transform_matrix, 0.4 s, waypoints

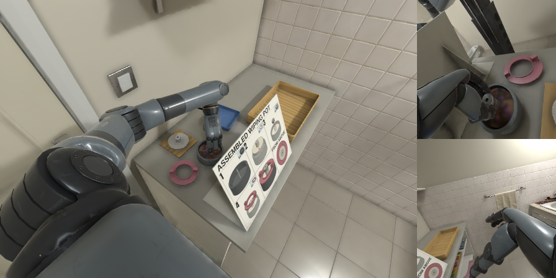R 485 -295 379, 45 65 -61, 88 -44 18, 96, tips 17 -13 122, 29 106 123, 6 107 125, -18 107 121. L 509 348 78, 1 1 -100, 64 77 1, 32, tips 17 -23 124, 26 -72 124, 6 -71 124, -13 -40 67. Base. Head 38 49. Camera 111 48 695, 51 40 -76, 61 -79 0
right matrix: 0.151 0.879 0.452 0.485 0.615 -0.442 0.654 -0.295 0.774 0.179 -0.607 0.379; gripper: 0.096; thumb: 0.017 -0.013 0.122; index: 0.029 0.106 0.123; middle: 0.006 0.107 0.125; ring: -0.018 0.107 0.121
left matrix: -0.772 0.636 0.011 0.509 0.636 0.772 0.008 0.348 -0.004 0.013 -1.000 0.078; gripper: 0.032; thumb: 0.017 -0.023 0.124; index: 0.026 -0.072 0.124; middle: 0.006 -0.071 0.124; ring: -0.013 -0.040 0.067
base: 0.000 0.000 0.000
head: 0.659 0.862

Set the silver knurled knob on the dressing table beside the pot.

right matrix: 0.151 0.879 0.452 0.485 0.614 -0.442 0.654 -0.295 0.774 0.179 -0.607 0.379
left matrix: -0.920 0.392 0.011 0.509 0.392 0.920 0.004 0.348 -0.008 0.008 -1.000 0.078; gripper: 0.026; thumb: 0.017 -0.025 0.124; index: 0.026 -0.070 0.124; middle: 0.006 -0.066 0.124
base: -0.001 0.000 0.000
